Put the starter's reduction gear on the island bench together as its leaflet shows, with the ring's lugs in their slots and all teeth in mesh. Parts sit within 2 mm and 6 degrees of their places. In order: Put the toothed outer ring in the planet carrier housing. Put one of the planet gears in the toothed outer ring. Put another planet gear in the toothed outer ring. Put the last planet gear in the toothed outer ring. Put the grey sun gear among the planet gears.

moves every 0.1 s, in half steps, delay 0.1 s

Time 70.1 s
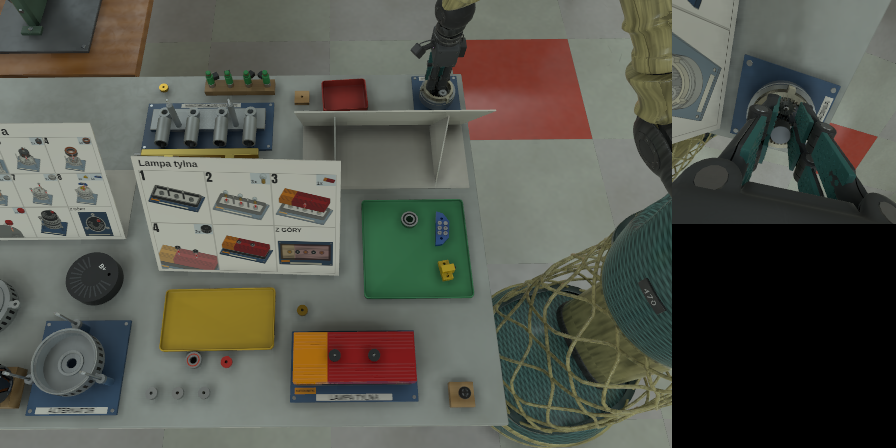C566 R559766474500600500498500600021e580594443

hold
hold
R502494499500500500540
R502468499
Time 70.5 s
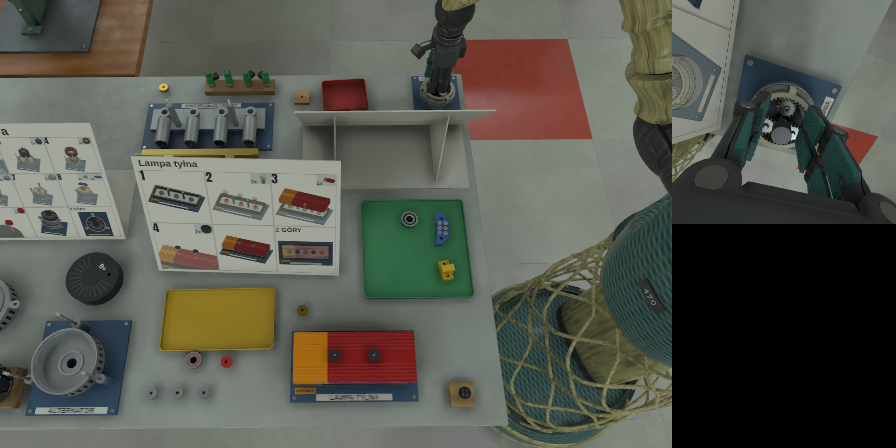C566 R559766473500600500498500600043e580593443

R505440497e519456456
R527424495
R552424491
R558438490
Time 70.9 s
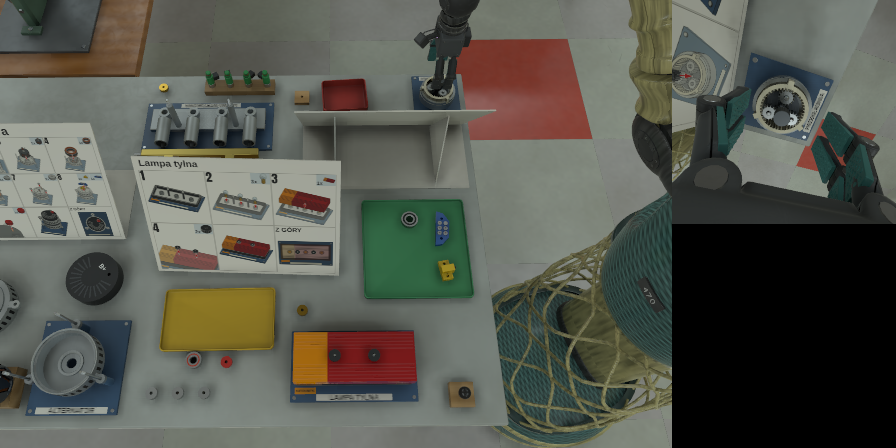C566 R565752473500600500497500600080e589582433

R553460492
R529484498
hold
R500502500
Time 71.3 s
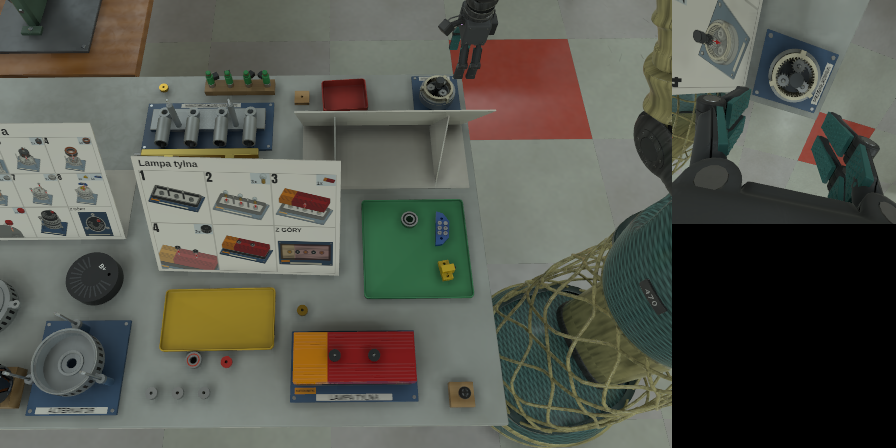C566 R571747472500600500497500600080e595578431

hold
hold
hold
hold
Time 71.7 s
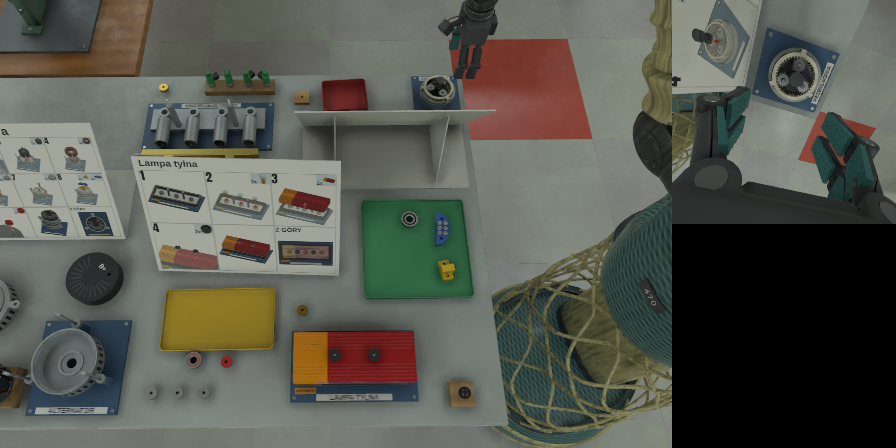C566 R572746472500600500498500600080e595578431

hold
hold
hold
hold
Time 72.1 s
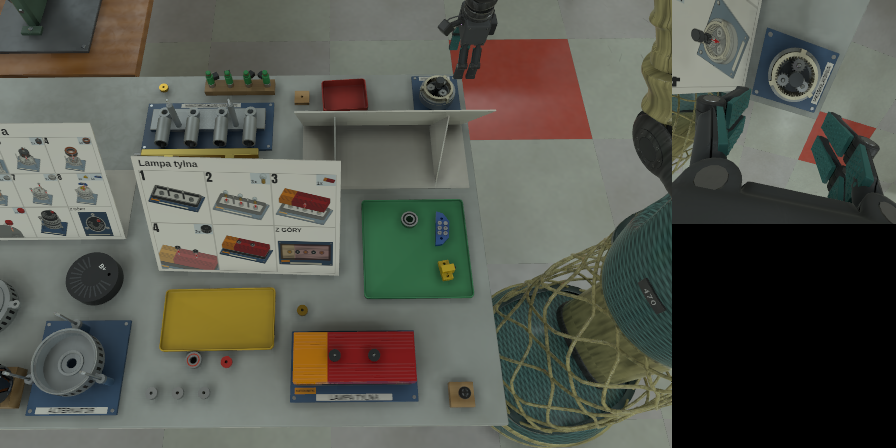C566 R572746472500600500498500600080e594578431

hold
hold
hold
hold
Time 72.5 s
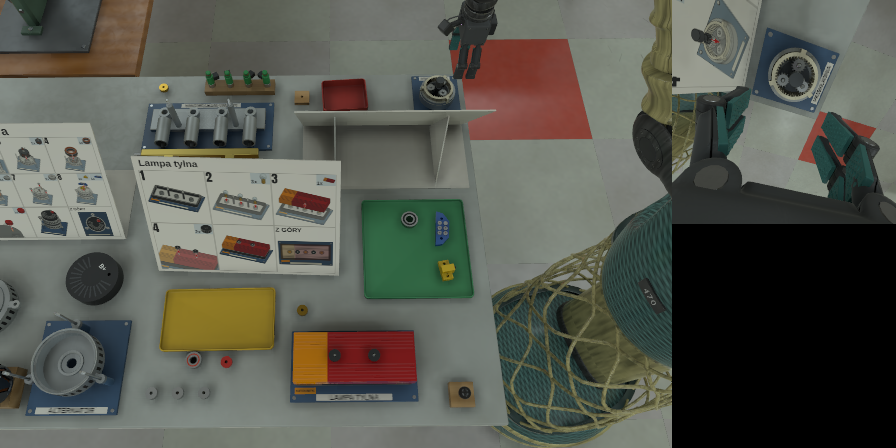C566 R572747472500600500498500600080e594578431

hold
hold
hold
hold
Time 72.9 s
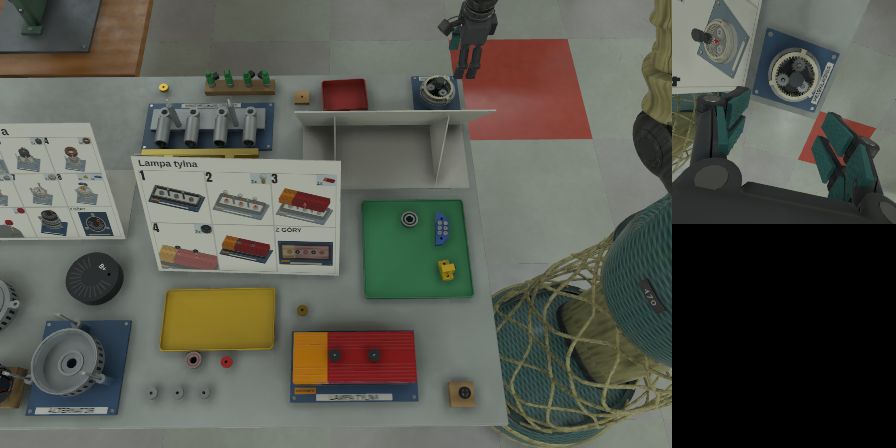C566 R572747472500600500498500600080e594578431

done
